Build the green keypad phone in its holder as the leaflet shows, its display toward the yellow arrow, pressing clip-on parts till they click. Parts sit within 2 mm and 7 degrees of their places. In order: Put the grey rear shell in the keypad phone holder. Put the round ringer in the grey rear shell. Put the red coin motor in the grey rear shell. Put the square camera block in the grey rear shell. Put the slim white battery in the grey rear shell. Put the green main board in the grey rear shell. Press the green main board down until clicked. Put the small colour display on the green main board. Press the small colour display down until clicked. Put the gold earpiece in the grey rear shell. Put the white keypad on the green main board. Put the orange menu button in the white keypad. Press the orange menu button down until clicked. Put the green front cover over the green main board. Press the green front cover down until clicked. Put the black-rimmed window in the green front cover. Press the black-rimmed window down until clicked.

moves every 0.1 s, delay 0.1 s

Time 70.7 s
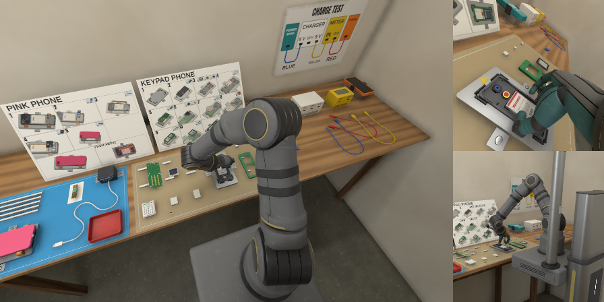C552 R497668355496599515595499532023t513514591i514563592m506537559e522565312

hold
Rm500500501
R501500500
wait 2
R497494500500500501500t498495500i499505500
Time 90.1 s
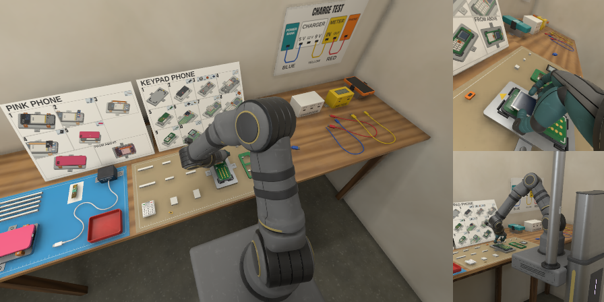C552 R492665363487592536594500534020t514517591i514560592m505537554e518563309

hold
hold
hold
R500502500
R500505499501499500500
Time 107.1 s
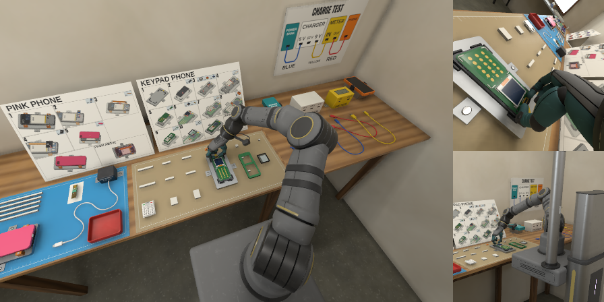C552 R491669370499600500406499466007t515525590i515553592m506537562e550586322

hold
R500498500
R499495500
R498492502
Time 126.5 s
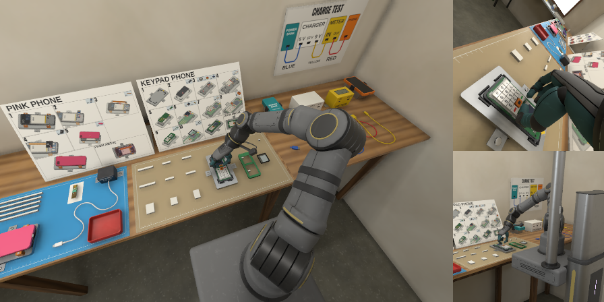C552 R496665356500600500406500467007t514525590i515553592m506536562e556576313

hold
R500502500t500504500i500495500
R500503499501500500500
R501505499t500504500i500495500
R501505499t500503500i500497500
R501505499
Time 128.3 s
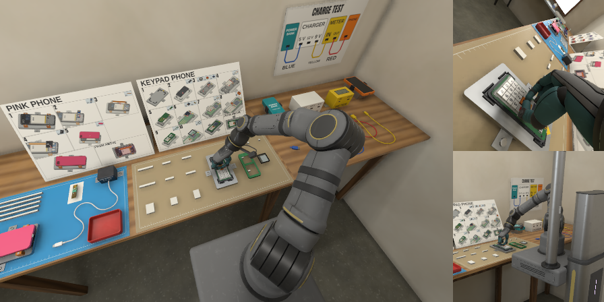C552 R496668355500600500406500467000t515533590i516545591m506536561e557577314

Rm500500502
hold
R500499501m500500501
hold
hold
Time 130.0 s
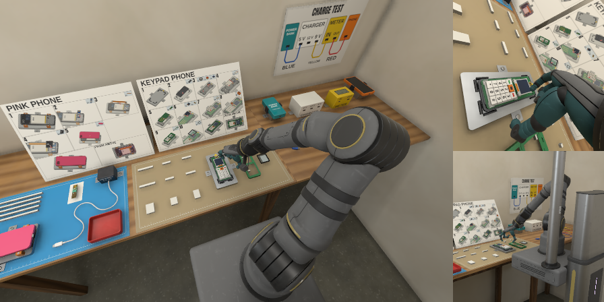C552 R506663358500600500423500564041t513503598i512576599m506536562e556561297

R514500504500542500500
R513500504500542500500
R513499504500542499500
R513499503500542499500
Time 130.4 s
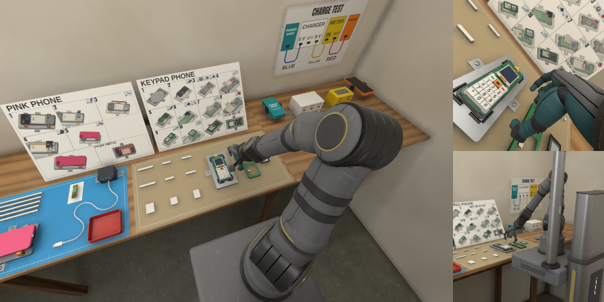C552 R510663359500600499464500593041t513503598i512576599m506536562e548555293

R513498504501542499500e469494499
R514499504501542499500
R514500504500542499500
R514500503500542500500
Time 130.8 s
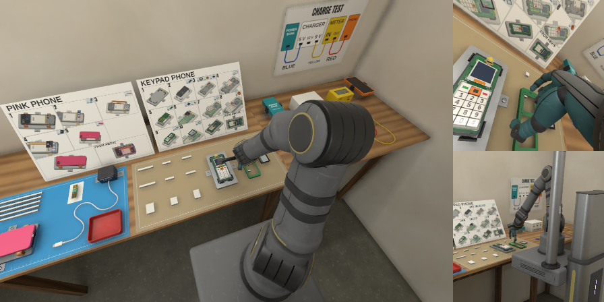C552 R515662360500600500513500599041t513503598i512576599m506536562e537552292

R513501503499542500500
R513500503500542500500
R513501503499542500500
R513501503500542499500
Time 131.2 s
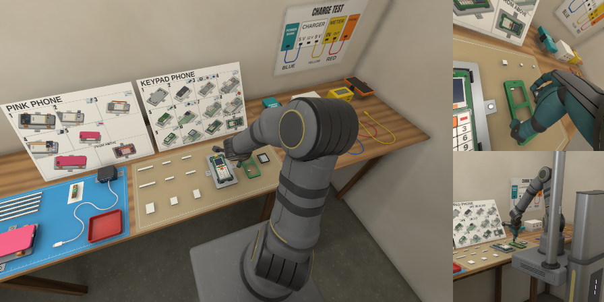C552 R520662361500600500559500581041t513503598i512576599m506536562e534554297

R513504504500542499500
R512507504500540499500e502519527
R509512503500529500500
R505516501500516500500
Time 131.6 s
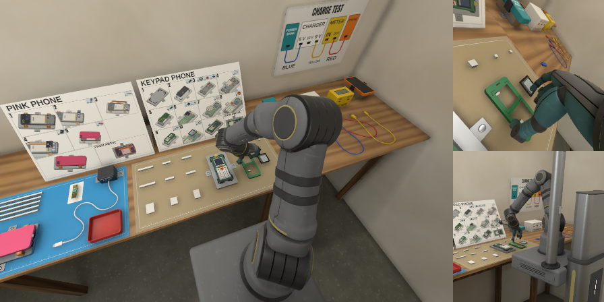C552 R524664362500600500590500543041t513503598i512577599m506536562e534559305

R502513500500506500500
hold
hold
hold
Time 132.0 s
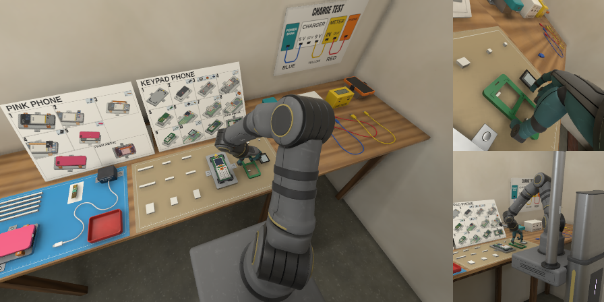C552 R525668362500600500594500535041t513503598i512577599m506536562e535563309

hold
R500505500500501500500
R499511500
R498513500
R497512500
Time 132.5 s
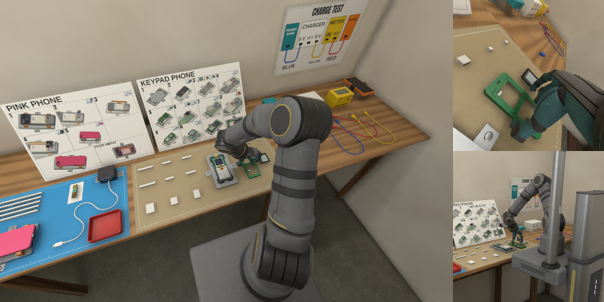C552 R525669362500600500594500534041t513503598i512577599m506536562e534564310

R497507499
R496503499
hold
hold
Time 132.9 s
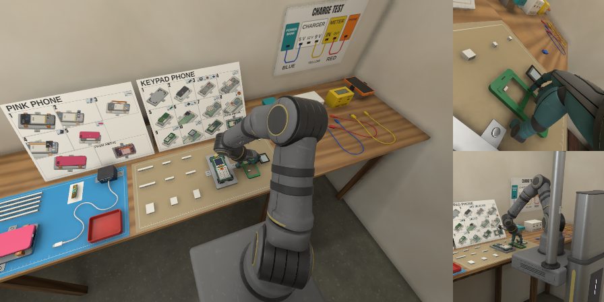C552 R523672362500600500594500534041t513503598i512577599m506536562e534566312

R499500500
hold
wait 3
R501502500t500505494i500494494
R501504500
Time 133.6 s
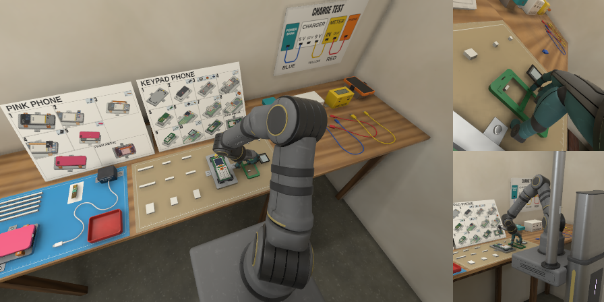C552 R523672362500600500594500534041t513503598i512577599m506536562e533566313

R500506500i500495494
R500505500t500502497i501496497
R500504500t500501502i501498501
Rt500503502i501495501m500500498
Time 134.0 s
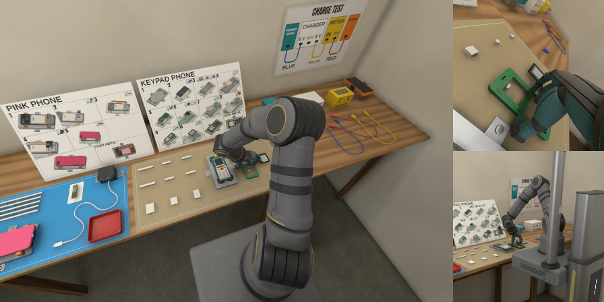C552 R523674362500600500594500534034t513507593i512571592m506536562e533567313

Rt500506503i500493501m500500497
hold
Rt501507499i501492497m500500497
Rm500500497
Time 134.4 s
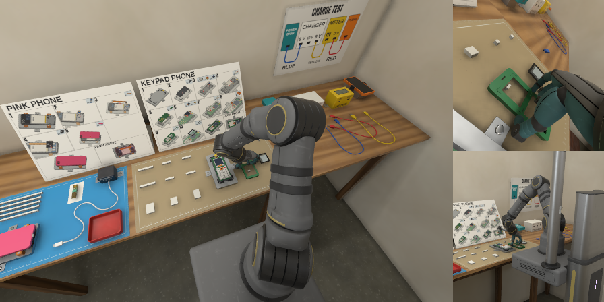C551 R527670375500600500594500534033t513508593i513570593m506536560e537563327

hold
Rt500507500m500500497
hold
hold
R500497500i500494499m500500498
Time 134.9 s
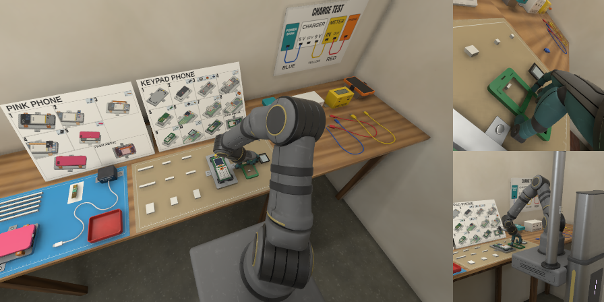C552 R523674362500600500594500534033t513508592i513569592m506536556e533567314

R500491500
R500480500
R497470500i501493498m500501499
R482468497t501508498i501493499
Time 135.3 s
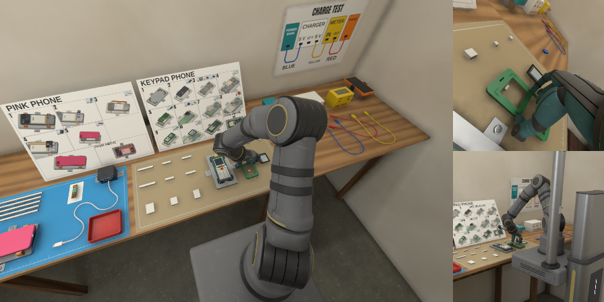C552 R523671362500600500594500534031t513509593i513569592m506536554e533565312

R465472494m500501499
R451483491
R444492490499501500500
R446501490
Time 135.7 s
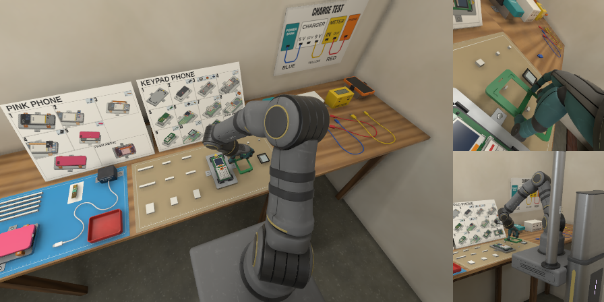C552 R516663360500600500594500534032t513509593i513568591m506537553e530561308

R454507492
R470512494
R485513497
R496510499
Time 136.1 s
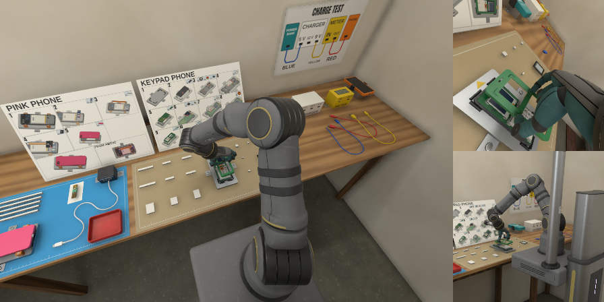C552 R499663357500600499594500533032t513509593i513568591m506538553e523566312

hold
hold
hold
hold
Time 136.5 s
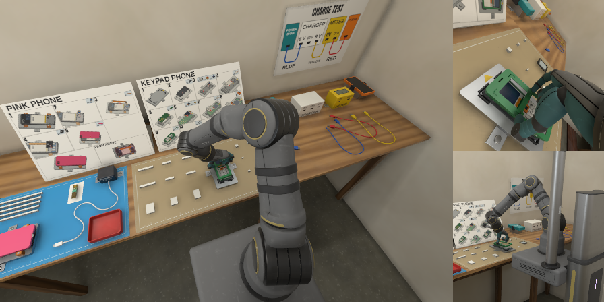C552 R496666356500600499594500533032t513509593i513568591m506538553e522567314

R502501501502500505500
R502502500503499509500
R503503500504499512500
R502504499504499512500
R502502500503499509500
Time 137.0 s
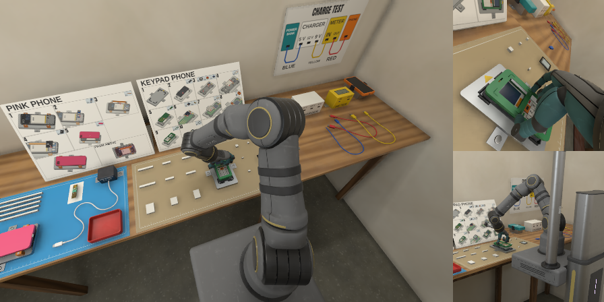C552 R496667357492600502594507534032t513509593i513568591m506538553e525565312

R501501500
hold
hold
hold
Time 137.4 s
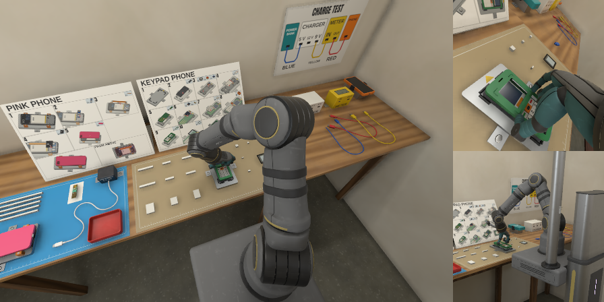C552 R496667357484599505593513535032t513509593i513568591m506538553e527564310

R500502500
R500504500499501499500
R500506500
R500506501
hold
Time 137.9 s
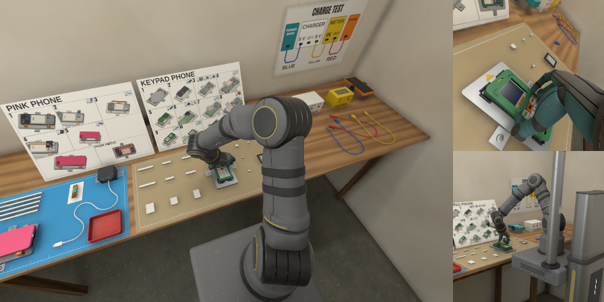C552 R496669357485599504593513534032t513509593i513568591m506538553e526564311

hold
hold
R500500500t500504499i500497500
R500499500t500500501i500499500
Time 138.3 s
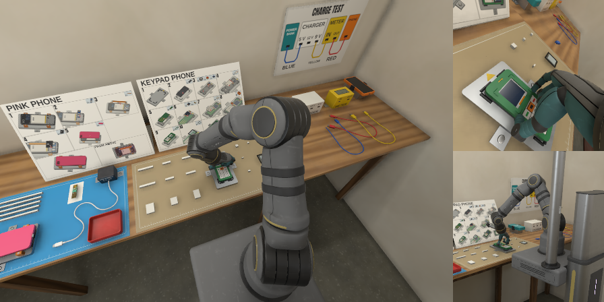C552 R496669357485599504593513534032t513509592i513568591m506538553e526565312

R500498500t500499501i500501500
R500496500t502498502i500502501
R500495500t500497503i500503502
R501493500t500497503i500503503
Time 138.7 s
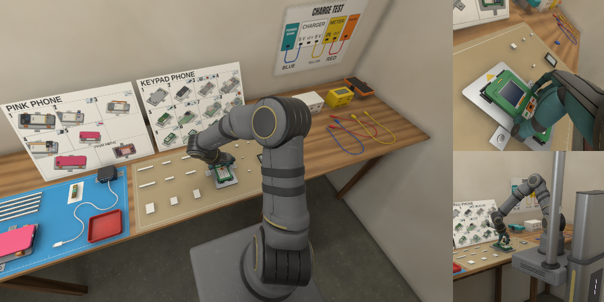C552 R496669357485599504593513534034t513508593i513570592m506538553e526565312

R501491500t499497503i500505506m500499503
R501489500m500499506
Rm500498506
R500495501m500500505
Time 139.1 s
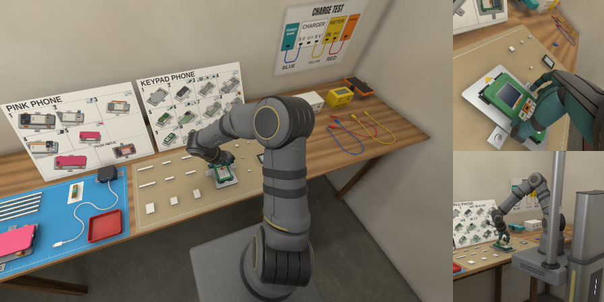C552 R496666357485599504593513534040t513504597i513576598m506536557e527563310

Rm500500504
hold
hold
R499501500498499492500t500502497i500497497
R498502501496499485500t500508493i500492493
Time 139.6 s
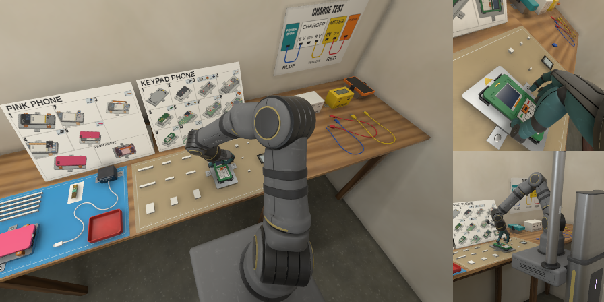C552 R496665357485599504593513534040t513504597i513576598m506536562e527563309

R497503501496499486500t500511494i500488494
R498504501t500510496i501490496
R499503501t499500500i500499498
R500503501500500499500t500504499i500496499m500500499
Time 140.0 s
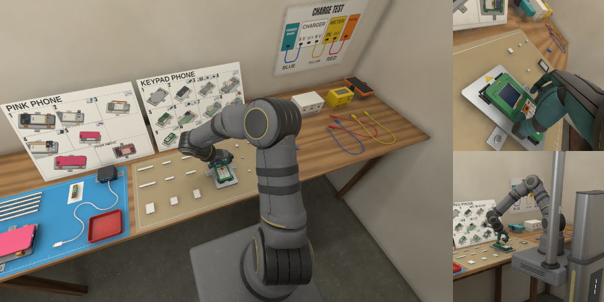C552 R496666357499600500594501535025t513513591i513565592m506536562e522567313

R500503501i500498500m500500501
R500504501t500501499i500497500
R500504500t501502499i501496499m500500499
R500505500t501500500i500499500m500501500
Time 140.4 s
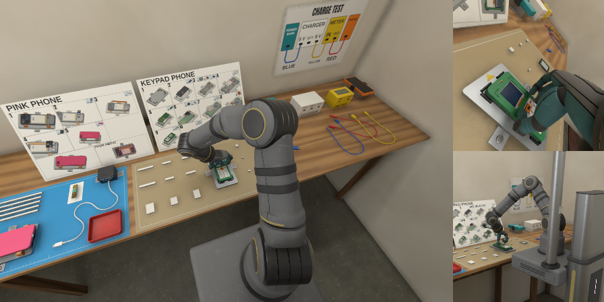C552 R496667357500600500594500535020t513516590i514562591m506536562e522568314

R500507500t500501500i500498500
R500508500i499502500e501507506
R500509500i500502500
R501511500t500500501
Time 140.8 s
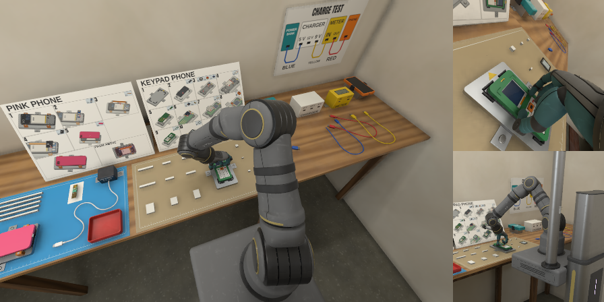C552 R496669357500600500594500535020t513517590i514560591m506537562e521569315

Ri499502502
hold
R501505501t500500502i499500502
R501500500t500502501i500498501m500500499
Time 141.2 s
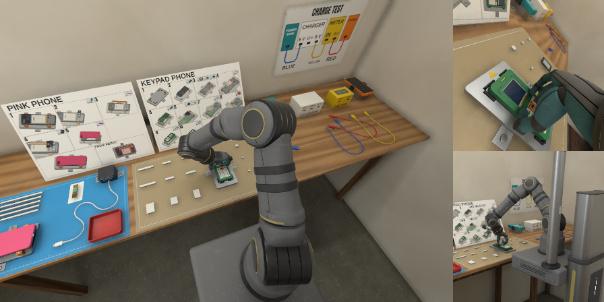C551 R499666371500600501594500535019t513518589i514561590m506537562e526566330

R501493500t501505500i501495500m500500497
R501487500
R501487500t500498501i499502501m500500501
Ri499504501
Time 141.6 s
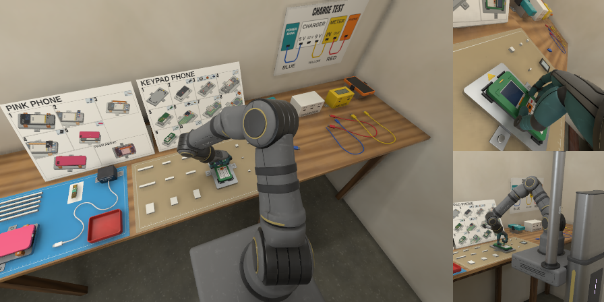C552 R496667357500600500594500535013t514522589i515557590m506537560e522568314

hold
hold
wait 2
R506498501501500500500t500496500i500504500
R513496503502500501500t499493500i499507500
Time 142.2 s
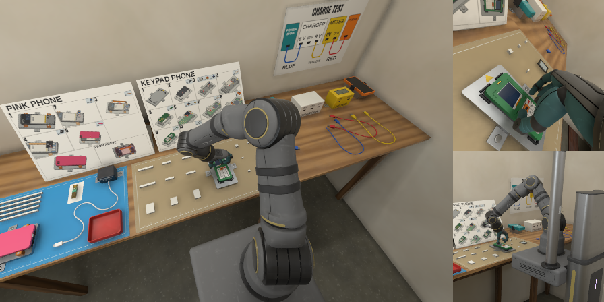C552 R496666357500600500594500535020t513517591i514561591m506537562e523567314

R526495507505500502500t499494500i499506500
R540497511508500503500
R554498515511501504500t500499500
R563500517513501505500
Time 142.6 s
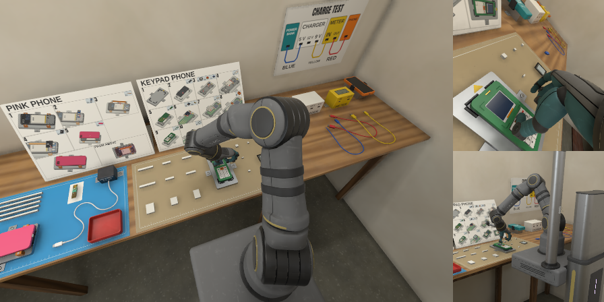C552 R503664359498600505594500535029t513511591i513568591m506537562e526564311

R569500518514501505500
R569500518515500505500
R564501516514500505500
R554504514511500504500
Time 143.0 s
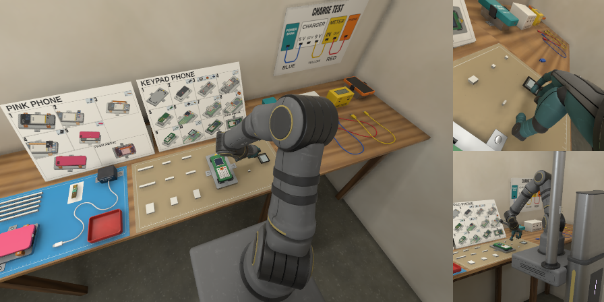C552 R525664366492597521594500534029t513511591i513568591m506537562e534559304

R537508509507500503500
R521511505504500501500
R509509502
hold
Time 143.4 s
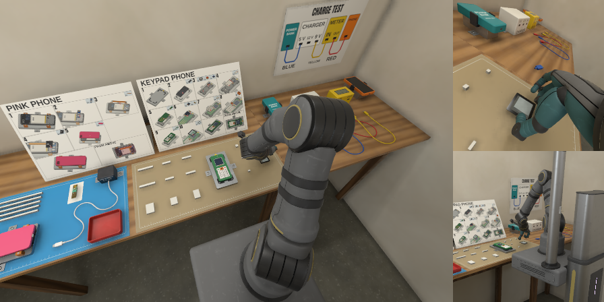C552 R539666370488594531594501534029t513511591i513568591m506537562e538558303

R501501501501500500500
R500500500
hold
hold
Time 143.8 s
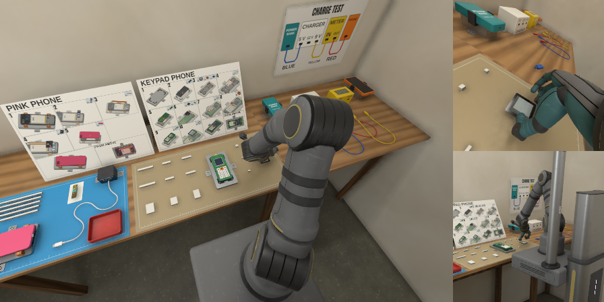C552 R540668370488594532594500534029t513511591i513568591m506537562e538559304

R500505500
R500510501
R500513501500501500500e506509511
R500512501
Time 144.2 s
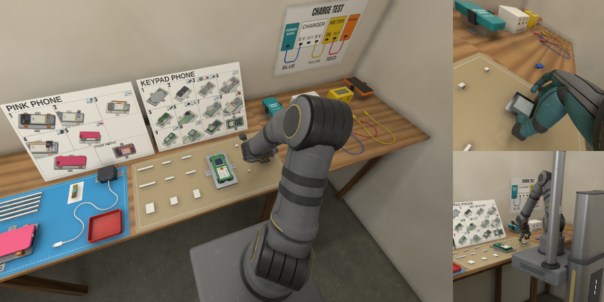C552 R540668370488594532594500534029t513511591i513568591m506537562e538560305

R500508500
hold
hold
hold
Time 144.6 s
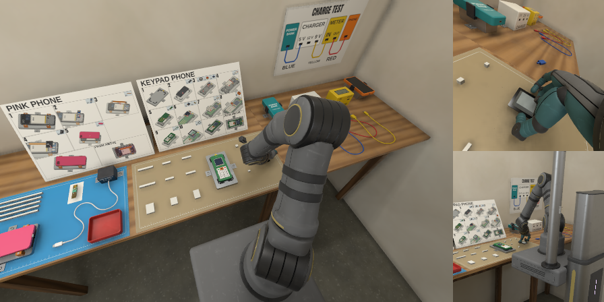C552 R540672370489594532594500533029t513511591i513568591m506537562e540562308

Rt500503500i500497500
Rt501506499i501495500
hold
Rt501504500i501495500
Rt500499500i500499500
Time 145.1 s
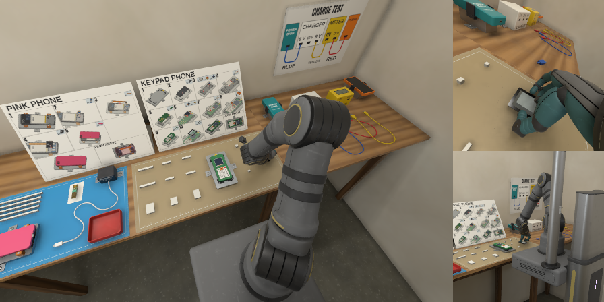C552 R540672370489594532594500533023t513515590i514564591m506537562e540562308

Rt499500500i500497499
Rt499502500i500496499m500500497
hold
Rt501504499i501496499
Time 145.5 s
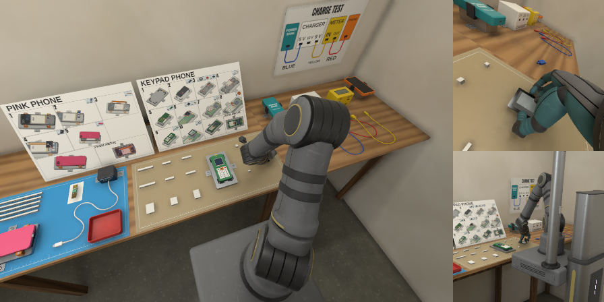C552 R540672370489594533594500533024t513514591i513563591m506537561e540562308

R501501500m500500497
hold
Rt500504499m500500497
hold
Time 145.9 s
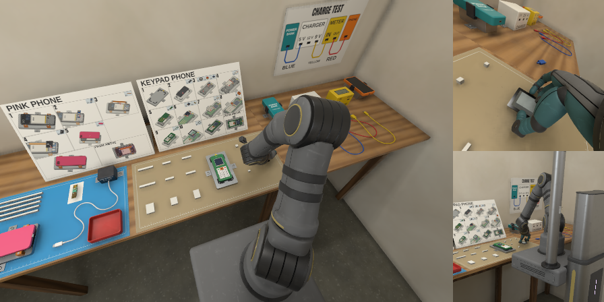C552 R540672370489594533594500533024t514514591i514563591m506537557e540562308

R500498501m500500498
R500493501
R497486500
R493479499
R482479497
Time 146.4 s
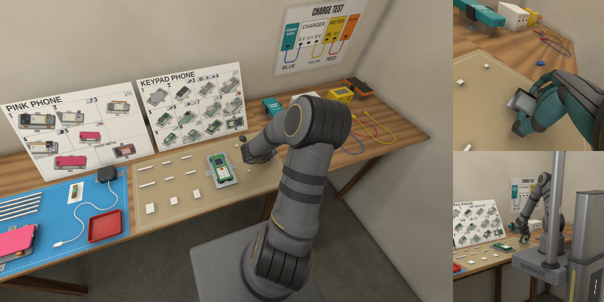C552 R540671370489594532594500533024t514514591i514563591m506537555e539561306

R468484495
R456491494
R450496493
R448499493
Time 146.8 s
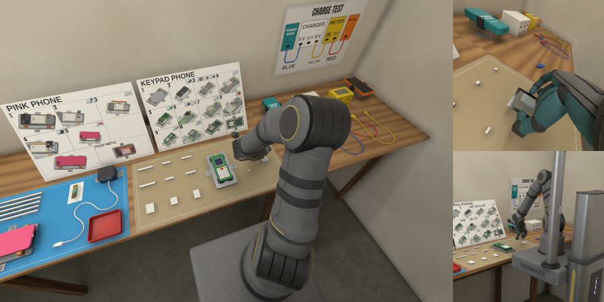C552 R531665369489594533594500533024t514514591i514563591m506537555e535558303

R447500492
R447500492501500500500
R447500492
R450500493501500501500e484512513
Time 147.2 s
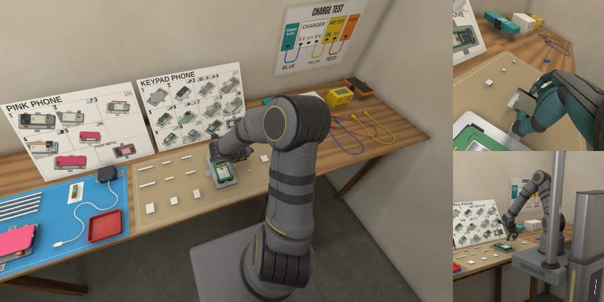C552 R513664366489594533594500533024t514514591i514563591m506537555e529560306

R455501494
R465503495
R476505497
R487505498
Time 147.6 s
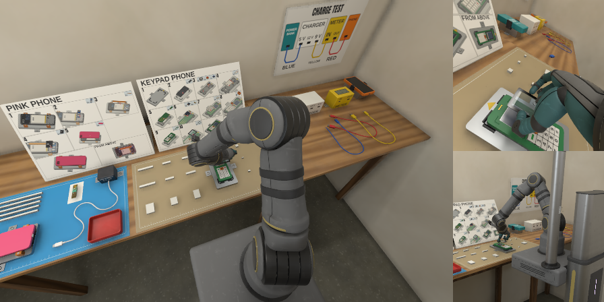C552 R497665363488593534594500533024t514514591i514563591m506537555e524563310

R495504499
hold
hold
hold
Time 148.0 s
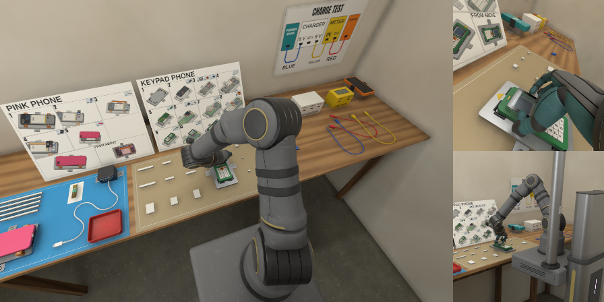C552 R494666363488593534594500533024t514514591i514563591m506537555e522565311

R500502500500500501500
R500505500500500502500
R500506500
R501506500
hold
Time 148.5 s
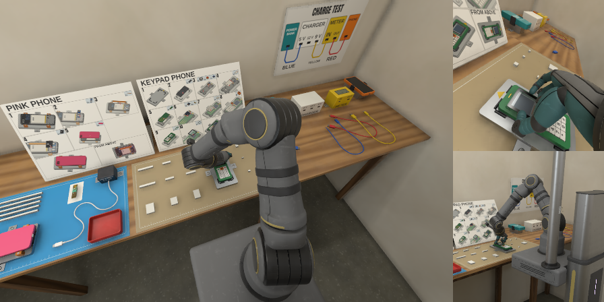C552 R494668363487593534594501533024t514514591i514563591m506537555e522566312

hold
R500500500500500501500
hold
hold
hold
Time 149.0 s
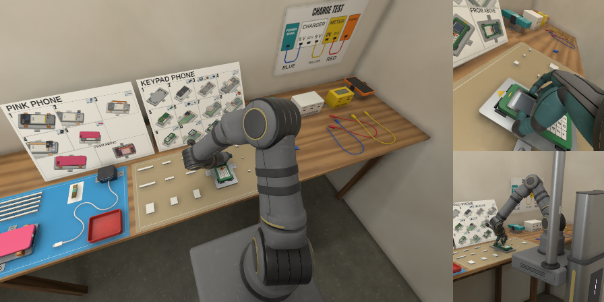C552 R494668363486593534594502533024t514514591i514563591m506537555e522566312

Rt500502500i500498500
Rt500499500i500499500
Ri500501500
Rt499498500i500502500
Rt499498500i500503500
Rt500498500m500500503
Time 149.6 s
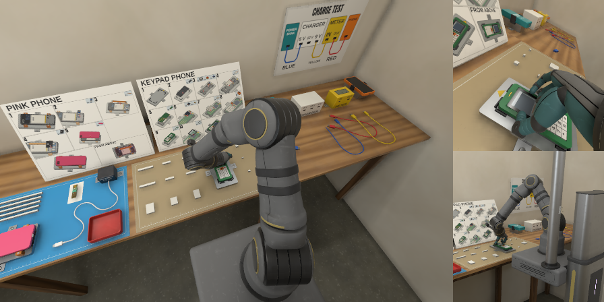C552 R494668363486593534594502533026t513513591i514565591m506537555e522566312

Rt500499500i499502500m500500505
hold
Rm500500504
hold
Rm500500502
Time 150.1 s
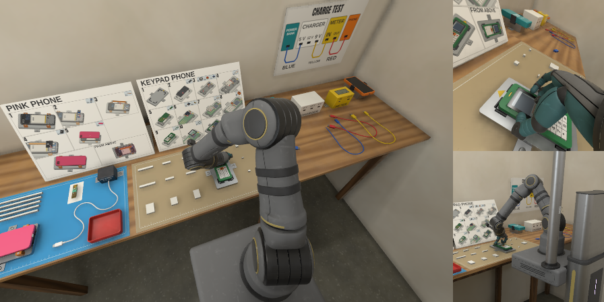C552 R494668363486593534594502533028t513512591i513567591m506537561e522566312

R500498501
R500495501496500498500
R500493502487499494500
R499492503480499491500
R499493504475500490500
